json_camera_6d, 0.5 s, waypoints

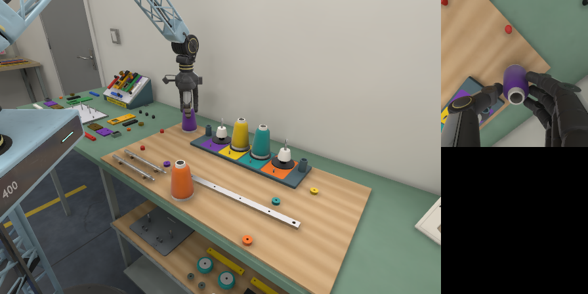R -143 -165 1133, -1 87 50, -4 -50 87, 50, tips 0 -35 175, 30 30 177, 0 38 178, -30 31 177. Base. Camera 526, 2 -87 -49
{"arm": {"position": [-0.143, -0.165, 1.133], "rotation": [-0.999, 0.011, -0.045, -0.044, -0.499, 0.865], "gripper": 0.050, "thumb": [0.000, -0.035, 0.175], "index": [0.030, 0.030, 0.177], "middle": [0.000, 0.038, 0.178], "ring": [-0.030, 0.031, 0.177]}, "base": [0.000, 0.000, 0.000]}

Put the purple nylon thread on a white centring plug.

{"arm": {"position": [-0.132, -0.203, 1.100], "rotation": [-0.999, 0.011, -0.046, -0.045, -0.497, 0.866], "gripper": 0.035, "thumb": [0.000, -0.027, 0.174], "index": [0.030, 0.029, 0.177], "middle": [0.000, 0.028, 0.177], "ring": [-0.030, 0.029, 0.177]}, "base": [0.000, 0.000, 0.000]}
